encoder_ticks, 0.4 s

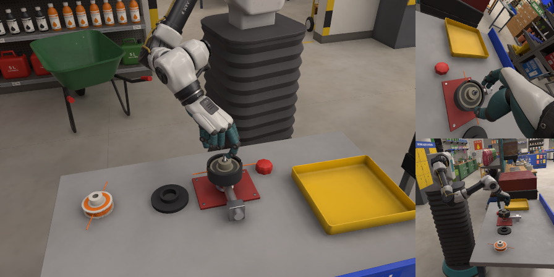R joints 14 41 102 59 -79 -25, 479 -362 142, 0 0 -100, 81 58 0, 53, tips 15 13 124, 24 81 126, 6 81 125, -10 40 66, -21 39 60. Torso joints 453. Base. Camera 1110 -629 638, -77 29 -56, 38 93 -3
2202,2510,3211,2723,1148,1761,53,15,13,124,24,81,126,6,81,125,-10,40,66,-21,39,60,453,0,0,2048

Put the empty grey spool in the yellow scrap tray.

2194,2448,3187,2668,1159,1731,53,15,12,124,23,81,126,6,81,125,-10,40,66,-21,39,60,453,0,0,2048
